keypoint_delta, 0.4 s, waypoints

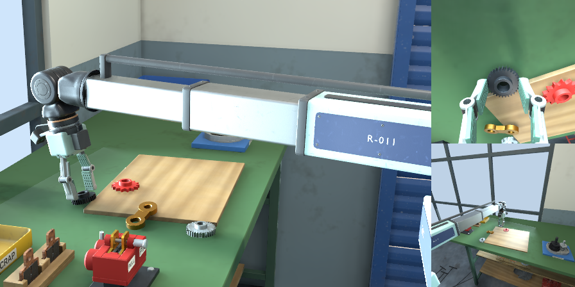R -276 499 1282, 21 98 -4, 50 -7 86, 46. Base. Camera 1350, 1 29 96, 100 -2 0

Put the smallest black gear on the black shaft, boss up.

R501501500514498524485502476 B499500500
